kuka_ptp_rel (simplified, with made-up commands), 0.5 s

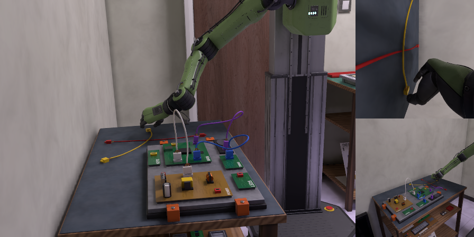R joints -21 53 68 -81 59, 123 -692 814, -75 -25 -61, 29 -96 3, 23, tips 16 20 125, 15 73 126, 7 44 74, -10 40 66. Torso joints 767. Base. Camera 1671 -613 1271, -96 3 -27, 4 100 -5

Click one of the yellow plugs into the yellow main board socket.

PTP_REL {A1 -0.63, A2 -0.17, A3 -1.16, A4 1.51, A5 0.62}
GRIP(22.7)
